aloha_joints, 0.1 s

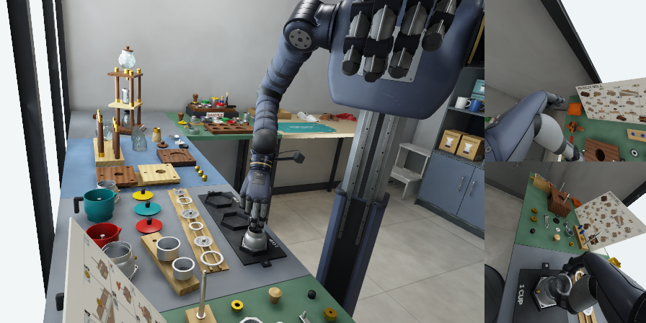R joints -43 30 -11 126 10 -39 6, 248 -210 91, 1 0 -100, 92 38 0, 33, tips 15 22 124, 24 71 126, 6 70 125, -10 42 59, -22 41 53. L joints 88 16 -63 84 51 -97 55, 631 38 536, 0 0 -100, -100 0 0, 96, tips 15 12 123, 21 -106 124, 4 -106 125, -13 -107 122, -28 -104 102. Torso joints 899. Base. Camera 949 86 538, -83 -43 -35, -50 86 11
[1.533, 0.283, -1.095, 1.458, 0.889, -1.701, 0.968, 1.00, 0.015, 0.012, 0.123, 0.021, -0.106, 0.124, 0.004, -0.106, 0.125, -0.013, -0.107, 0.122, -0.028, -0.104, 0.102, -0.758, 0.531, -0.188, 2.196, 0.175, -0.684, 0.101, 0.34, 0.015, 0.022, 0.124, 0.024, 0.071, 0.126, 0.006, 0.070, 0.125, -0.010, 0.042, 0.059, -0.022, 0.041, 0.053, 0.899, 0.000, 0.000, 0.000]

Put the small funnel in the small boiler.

[1.533, 0.282, -1.095, 1.455, 0.889, -1.700, 0.967, 1.00, 0.015, 0.012, 0.123, 0.021, -0.106, 0.124, 0.004, -0.106, 0.125, -0.013, -0.107, 0.122, -0.028, -0.104, 0.102, -0.757, 0.535, -0.188, 2.192, 0.180, -0.680, 0.100, 0.19, 0.015, 0.026, 0.124, 0.024, 0.069, 0.125, 0.006, 0.069, 0.125, -0.010, 0.042, 0.059, -0.021, 0.040, 0.054, 0.899, 0.000, 0.000, 0.000]
